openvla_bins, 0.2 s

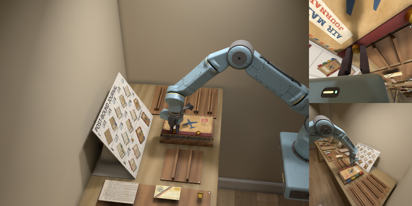R 100 125 1760, 5 80 60, 82 31 -48, 19. Base. Camera 1240, -5 -79 -61

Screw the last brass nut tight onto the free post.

125 129 127 133 200 182 0 128 128 128
